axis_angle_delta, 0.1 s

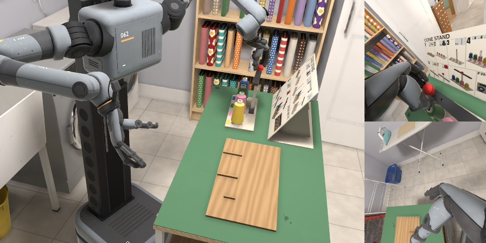R 457 -287 292, 63 62 -45, 26 -73 -64, 96, tips 17 -13 122, 29 106 123, 6 107 125, -18 107 121. L 365 508 257, 3 1 -100, -9 -100 -1, 41, tips 18 -18 124, 26 -77 125, 6 -75 124, -13 -40 63. Base. Camera 1056 -880 916, -53 66 -54, 76 65 4

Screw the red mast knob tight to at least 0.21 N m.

right position: 0.0 0.0 0.0; index: 0.0 0.0 0.0; middle: 0.0 0.0 0.0; ring: 0.0 0.0 0.0
left position: 0.0 0.0 1.5; gripper: 5.5; thumb: -0.1 0.9 0.0; index: 0.1 -0.8 0.0; middle: 0.0 -0.9 0.0; ring: 0.0 0.0 0.4
base: 0.0 0.0 0.0
